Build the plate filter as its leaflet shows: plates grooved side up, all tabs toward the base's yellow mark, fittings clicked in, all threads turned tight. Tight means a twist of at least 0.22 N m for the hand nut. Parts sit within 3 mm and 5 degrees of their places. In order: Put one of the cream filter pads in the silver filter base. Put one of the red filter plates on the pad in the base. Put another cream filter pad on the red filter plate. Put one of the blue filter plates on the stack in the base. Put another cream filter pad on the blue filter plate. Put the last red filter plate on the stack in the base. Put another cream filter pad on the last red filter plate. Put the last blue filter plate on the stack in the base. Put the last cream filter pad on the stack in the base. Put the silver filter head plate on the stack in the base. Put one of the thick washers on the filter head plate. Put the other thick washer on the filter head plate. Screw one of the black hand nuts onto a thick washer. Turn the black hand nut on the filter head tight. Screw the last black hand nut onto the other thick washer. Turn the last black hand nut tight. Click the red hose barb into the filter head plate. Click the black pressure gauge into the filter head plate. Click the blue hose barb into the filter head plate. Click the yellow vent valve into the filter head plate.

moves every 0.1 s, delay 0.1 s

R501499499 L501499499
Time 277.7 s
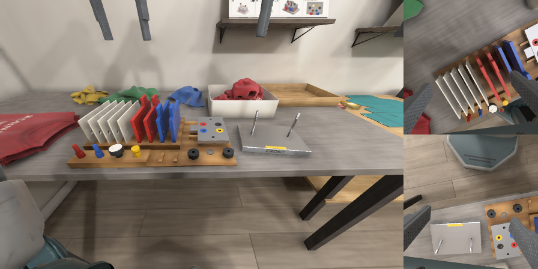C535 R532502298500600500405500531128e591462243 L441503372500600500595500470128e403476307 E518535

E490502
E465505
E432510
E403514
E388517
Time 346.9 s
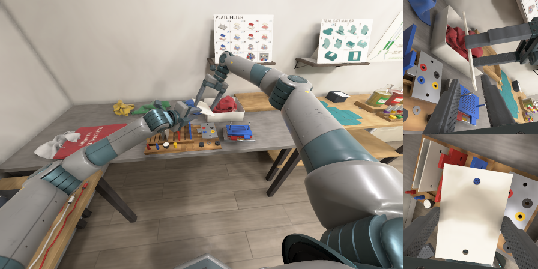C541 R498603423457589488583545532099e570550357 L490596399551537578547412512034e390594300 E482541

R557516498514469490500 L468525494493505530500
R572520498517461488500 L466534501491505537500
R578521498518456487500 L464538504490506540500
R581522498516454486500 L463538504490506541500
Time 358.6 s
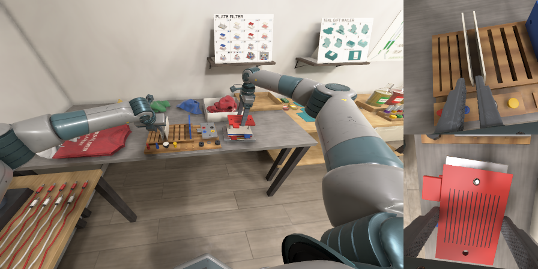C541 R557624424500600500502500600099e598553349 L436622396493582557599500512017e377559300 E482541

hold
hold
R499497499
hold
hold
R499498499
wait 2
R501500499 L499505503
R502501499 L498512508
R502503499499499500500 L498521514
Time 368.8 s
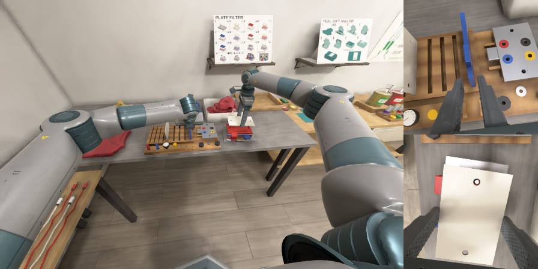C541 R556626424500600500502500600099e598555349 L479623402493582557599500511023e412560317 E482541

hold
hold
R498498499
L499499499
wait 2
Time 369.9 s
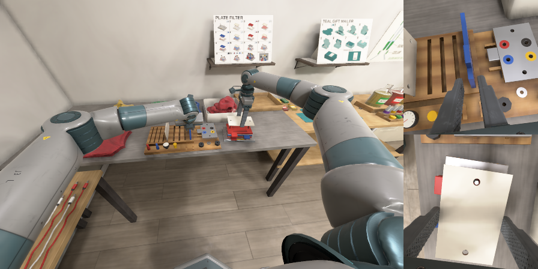C541 R556627424500600500501500600099e597555349 L479625403493582557599500511023e413561317 E482541

R501515499 L498524516
R500520499 L498521513
R500526499 L499514509
R499527498 L498509506501500500496
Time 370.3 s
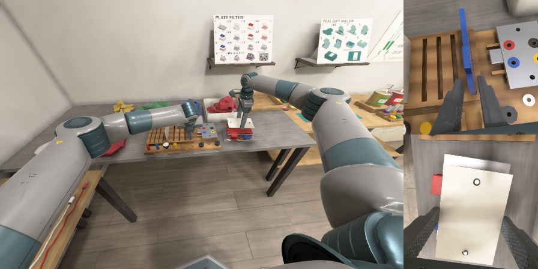C541 R557631424501600500501500600099e597557349 L478633408493582556599500512023e416566317 E482541

R499522498
R499514498
hold
R500501499
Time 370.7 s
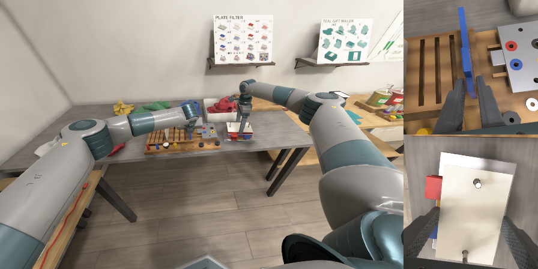C541 R557639424501600499501501600099e596561349 L478635410493582557599500512019e417567317 E482541

hold
L499499499500500500481
hold
hold
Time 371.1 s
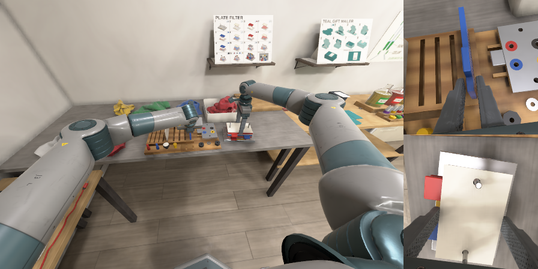C541 R557640424500600500501500600099e597561349 L478635410493582557599500512009e417567317 E482541

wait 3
R499499499500500499515 L499495499
R499498499 L500490498
R499493499 L500480496
R499483498 L501469492
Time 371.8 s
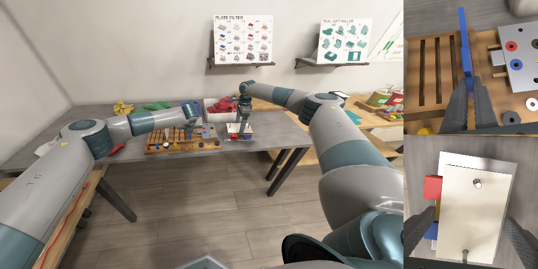C541 R557640424501600500501500600114e596561349 L478635410493582557599500512010e417567317 E482541

R498468498500501501500 L501457483
R494456497500504502506 L503448472e486473498
R482451497498511504500e487480506 L503441464e484471497
R467451498496520507500 L505440460500500499500e483469495
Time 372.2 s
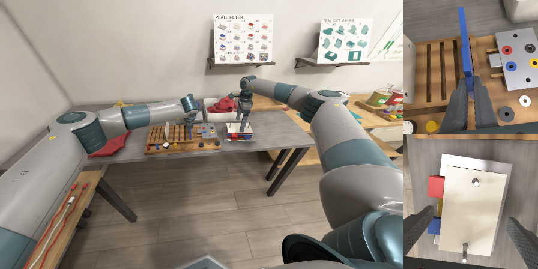C541 R556632424500600500502500600120e597558349 L478623406493582557599500512010e414560317 E482541

R451455499494530510500 L506445465501499494500
R440458500492537512500 L510455474503498488500
R434460500491541513500 L514470489505497478500
R432460500489542513500 L519482503507496470500
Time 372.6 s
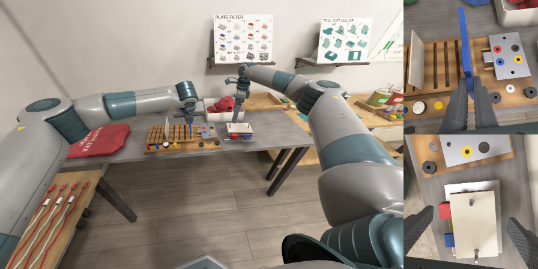C541 R543617424490599495530507595120e590551352 L480605395497581558599495513010e408550315 E482541

R431460499487542513500 L521491513509495463500
R431460499485541512500 L522494518510494460500
R433461499484540512500 L522495519511494459500
R437463499484538511500 L521494519511494459500
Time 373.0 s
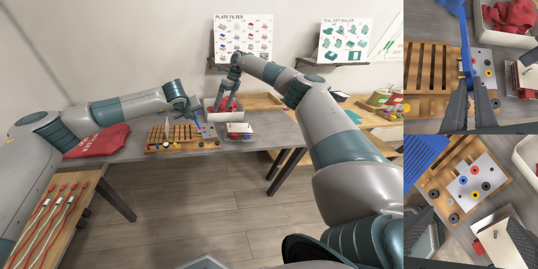C541 R521604425473596491568526569120e579548355 L487601398522573565590459516010e399560312 E482541

R449470499487531510500 L520494518510494459500
R463478499490522507500 L519493517510495462500
R479486499494513504500 L514494514508496469500
L510495510507497477500
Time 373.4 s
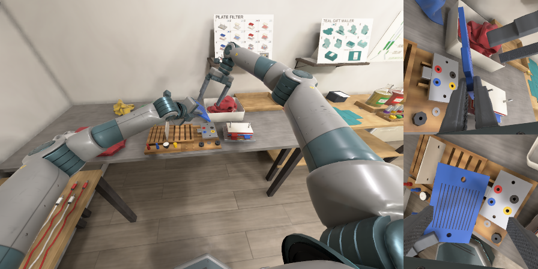C541 R504594425459590488584543535120e570546357 L494599404545550574561423515010e395581307 E482541

R496496498500502501500
L502498501503499493500
hold
R500499498
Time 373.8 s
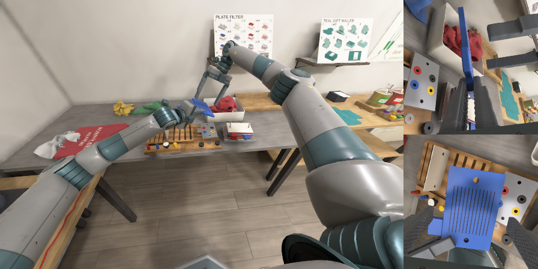C541 R501593425457589488584545529120e569545357 L497599407551536578545411512010e396593304 E482541

hold
hold
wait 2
R500499497
hold
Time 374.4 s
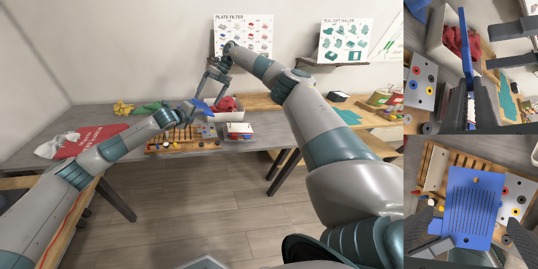C541 R501593425456589489584545529120e569545357 L497599407552535578544411511010e396594304 E482541

hold
hold
R496505497
R493511496
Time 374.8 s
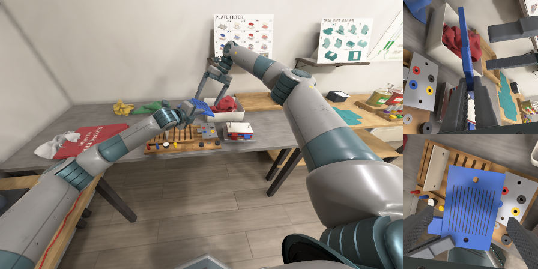C541 R502593425456589489584545529120e570545357 L497599407552535578544411511010e396594304 E482541

R489519496499500499500
R487523495
R489520496500501499500
R492514496500501499490
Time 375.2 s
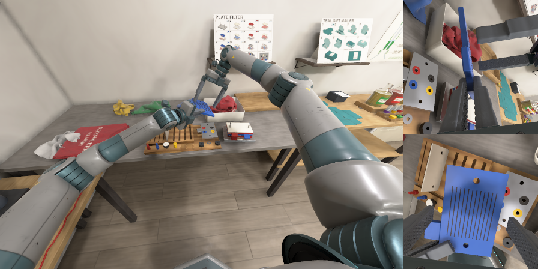C541 R499598424457589488585545529120e568548357 L497599407552535578544411511010e396594304 E482541

L500498498
hold
hold
R499499498500500500460
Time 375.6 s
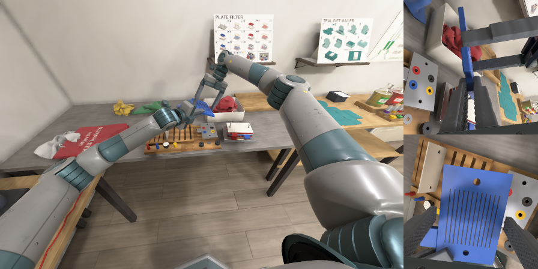C541 R497602424458590488585544528110e568550357 L497599407552535578544411511010e396594304 E482541

R500499498500500500460
R499498498501500500490
R500498498501500500490
R499498498500500500490 L500498499500500500530
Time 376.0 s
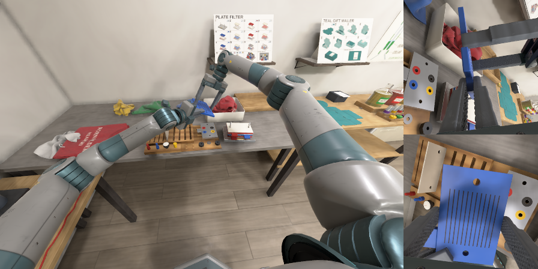C541 R497602424458590488585544528099e568550357 L497599407552535578544411511010e396594304 E482541

hold
R499499498
hold
L499499497
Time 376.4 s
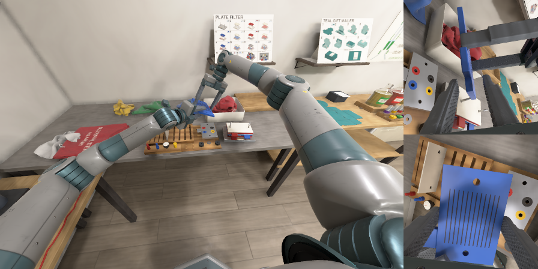C541 R497602424458590488585544528099e568550357 L497599408552535578544411511040e396593304 E482541

L496497493
L492494488
L486490479
R501498498501499500500 L479487471500500501500
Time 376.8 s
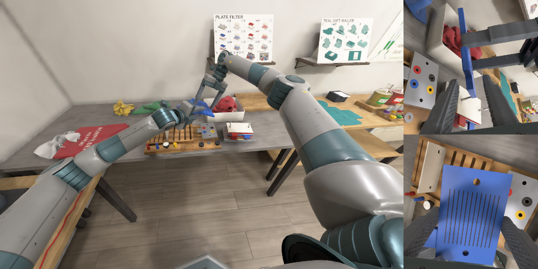C541 R497602424458590488585544528099e568550357 L495598406552535578544411511040e395594303 E482541

R508500498503495499500 L471491469499501505500
R519503498505489497500 L464498473497502512477
R539509497510478494500 L457512482495503522500
R556515497514468491500 L450525491493504531500
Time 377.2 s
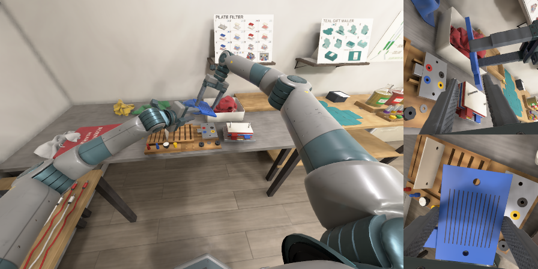C541 R501603424460591488584541536099e569550357 L486596397549540577550415512025e386591299 E482541

R571519497517460489500e531500494 L444534498491505537500
R578520498517456488500e535500491 L441537501490506540500
R581520497516454487500e536499490 L438537502489506541500
R581520497513453486500 L437537501489506541500
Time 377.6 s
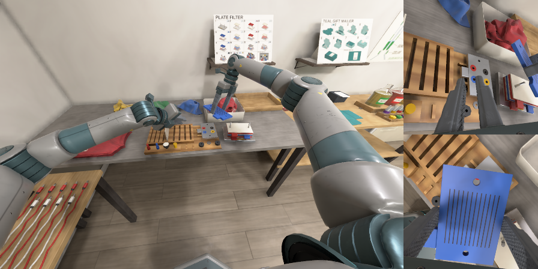C541 R523610424475597492562522575099e580551355 L469607396532564570580442515017e378575299 E482541

R579521497511454485500 L438535501490505540500
R574520498509456485500 L442532501491505538500
R559523498507465488500 L452525501492504531500
R542524498505474491500 L465518500494503523500
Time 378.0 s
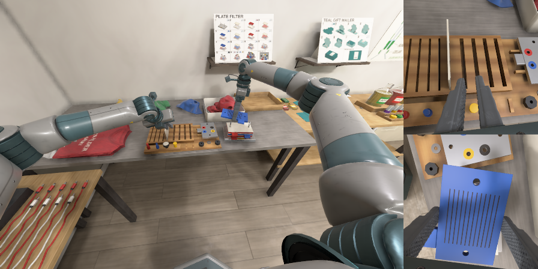C541 R548616424494600497519504598099e592550351 L449618397505579561598484513017e380562302 E482541

R523521498 L479509500
R510515499
R503509499501498499500
L499499498500500501500
